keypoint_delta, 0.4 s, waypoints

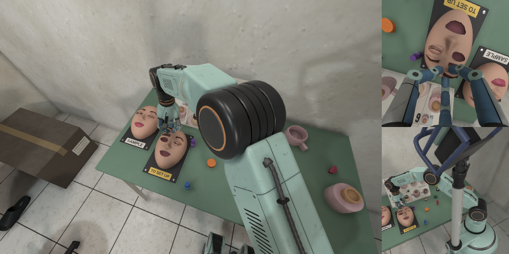R -87 581 401, 1 99 -12, -86 7 51, 14, tips 0 -14 146, 13 7 146, -13 8 147. Base. Camera 707, 0 82 58, 100 0 0

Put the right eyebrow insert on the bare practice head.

R483524503487501506510499489t500506498i494496497m507496497 B500500500
